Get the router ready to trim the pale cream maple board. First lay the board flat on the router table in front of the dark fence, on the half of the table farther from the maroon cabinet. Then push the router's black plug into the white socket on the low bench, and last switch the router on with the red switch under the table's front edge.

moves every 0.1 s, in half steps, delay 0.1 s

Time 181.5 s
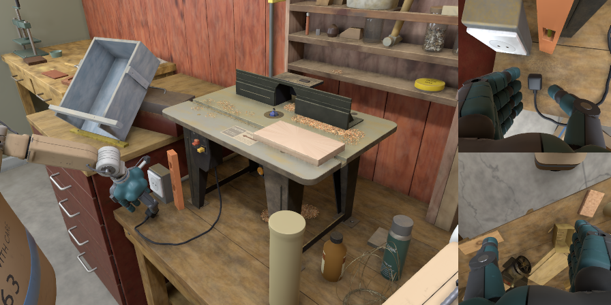C529 R570640321500600500469500595156t500404681i543593684m514593684r486593684l457593684e500602287 L415696514522590538577507437057t500543680i543460684m514460684r486460684l457460684e334598455

hold
hold
hold
L499498498
L500502500
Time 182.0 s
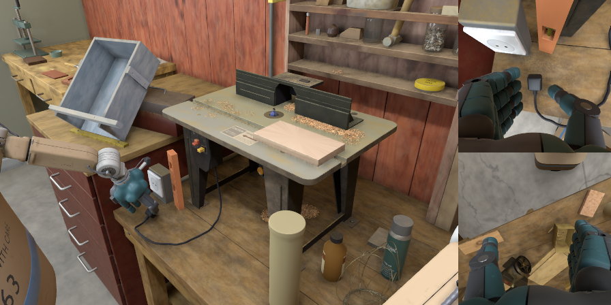C529 R570640321500600500469500595156t500404681i543593684m514593684r486593684l457593684e500602287 L415697514522590538577508437057t500543680i543460684m514460684r486460684l457460684e334599454

L501506502
L502512503
L503516505
L503518505500498500500
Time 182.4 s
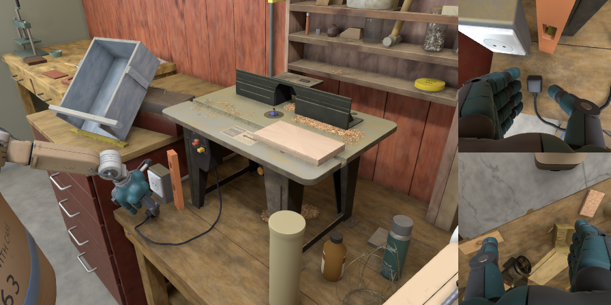C529 R570640321500600500469500595156t500404681i543593684m514593684r486593684l457593684e500602287 L416700516522590538577508437057t500543680i543460684m514460684r486460684l457460684e336604453

L503518505
L502516503
L501510502
L501502502
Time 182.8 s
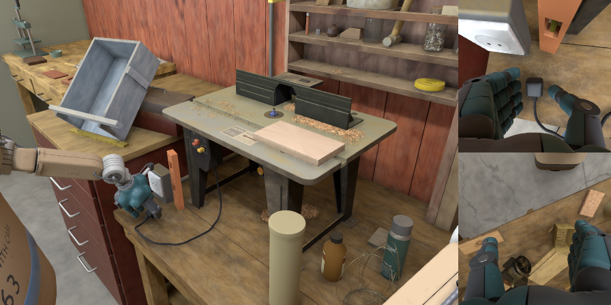C529 R570640321500600500469500595156t500404681i543593684m514593684r486593684l457593684e500602287 L417704517522590538578507437057t500543680i543460684m514460684r486460684l457460684e338609451

hold
hold
L498496497t500498500i500503500m500503500r500503500l500503500
Lt500492500i500508500m500508500r500508500l500508500
Lt500488500i500512500m500512500r500512500l500512500
